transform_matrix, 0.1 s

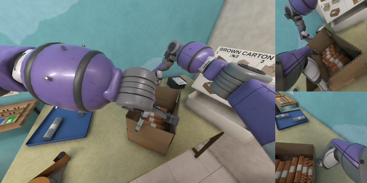R 603 -215 168, -48 8 -88, 75 56 -36, 0, tips 15 39 124, 18 50 125, 7 44 68, -10 41 61. L 395 -85 178, 7 14 -99, -83 56 2, 79, tips 15 17 121, 23 -121 117, 6 -34 78, -9 -31 73. Base. Camera 168 -16 480, 78 -15 -60, -19 -98 0
right matrix: -0.461 0.750 -0.475 0.603 0.826 0.558 0.080 -0.215 0.325 -0.356 -0.876 0.168; gripper: 0.000; thumb: 0.015 0.039 0.124; index: 0.018 0.050 0.125; middle: 0.007 0.044 0.068; ring: -0.010 0.041 0.061
left matrix: -0.560 -0.826 0.066 0.395 -0.815 0.563 0.137 -0.085 -0.150 0.023 -0.988 0.178; gripper: 0.079; thumb: 0.015 0.017 0.121; index: 0.023 -0.121 0.117; middle: 0.006 -0.034 0.078; ring: -0.009 -0.031 0.073
base: 0.000 0.000 0.000

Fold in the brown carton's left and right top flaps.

right matrix: -0.460 0.750 -0.476 0.591 0.825 0.559 0.082 -0.207 0.327 -0.355 -0.876 0.167; thumb: 0.015 0.043 0.123; index: 0.018 0.047 0.124; ring: -0.010 0.041 0.062
left matrix: -0.560 -0.826 0.068 0.407 -0.815 0.564 0.136 -0.093 -0.150 0.021 -0.988 0.174; thumb: 0.015 0.016 0.122; index: 0.023 -0.122 0.116; ring: -0.009 -0.032 0.073
